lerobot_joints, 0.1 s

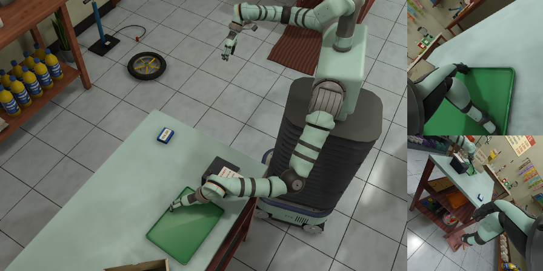R joints 54 46 -30 104 110 -88 3, 493 -101 969, 2 10 -100, 26 96 10, 44, tips 13 11 105, 18 67 105, 3 67 106. L joints 9 46 24 79 61 -73 34, 457 608 805, 8 -11 -99, -84 -54 0, 81, tips 13 28 92, 18 -106 93, 4 -107 94. Torso joints 237. Base. Camera 218 1237 2180, 17 -57 -80, -95 -30 2
{"right_j1.pos": 54.0, "right_j2.pos": 46.1, "right_j3.pos": -30.3, "right_j4.pos": 103.5, "right_j5.pos": 109.8, "right_j6.pos": -88.0, "right_j7.pos": 3.0, "right_grip.pos": 54, "right_thumb_x.pos": 13.0, "right_thumb_y.pos": 11.2, "right_thumb_z.pos": 104.7, "right_index_x.pos": 17.7, "right_index_y.pos": 67.3, "right_index_z.pos": 105.3, "right_middle_x.pos": 3.5, "right_middle_y.pos": 67.4, "right_middle_z.pos": 105.6, "left_j1.pos": 9.4, "left_j2.pos": 45.9, "left_j3.pos": 23.6, "left_j4.pos": 79.4, "left_j5.pos": 60.7, "left_j6.pos": -73.1, "left_j7.pos": 34.2, "left_grip.pos": 100, "left_thumb_x.pos": 12.5, "left_thumb_y.pos": 28.0, "left_thumb_z.pos": 92.1, "left_index_x.pos": 18.1, "left_index_y.pos": -106.3, "left_index_z.pos": 92.5, "left_middle_x.pos": 3.9, "left_middle_y.pos": -107.4, "left_middle_z.pos": 93.7, "t1.pos": 236.9, "forward.pos": 0.0, "left.pos": 0.0, "turn_left.pos": 0.0}

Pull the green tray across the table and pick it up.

{"right_j1.pos": 54.1, "right_j2.pos": 46.0, "right_j3.pos": -30.4, "right_j4.pos": 103.2, "right_j5.pos": 109.8, "right_j6.pos": -88.0, "right_j7.pos": 2.8, "right_grip.pos": 53, "right_thumb_x.pos": 13.0, "right_thumb_y.pos": 11.4, "right_thumb_z.pos": 104.7, "right_index_x.pos": 18.1, "right_index_y.pos": 68.0, "right_index_z.pos": 105.2, "right_middle_x.pos": 3.5, "right_middle_y.pos": 67.6, "right_middle_z.pos": 105.2, "left_j1.pos": 15.7, "left_j2.pos": 45.6, "left_j3.pos": 20.2, "left_j4.pos": 74.4, "left_j5.pos": 58.2, "left_j6.pos": -72.8, "left_j7.pos": 34.8, "left_grip.pos": 100, "left_thumb_x.pos": 12.5, "left_thumb_y.pos": 27.9, "left_thumb_z.pos": 92.1, "left_index_x.pos": 18.8, "left_index_y.pos": -107.1, "left_index_z.pos": 92.0, "left_middle_x.pos": 3.8, "left_middle_y.pos": -105.0, "left_middle_z.pos": 94.6, "t1.pos": 236.9, "forward.pos": 0.0, "left.pos": 0.0, "turn_left.pos": 0.0}
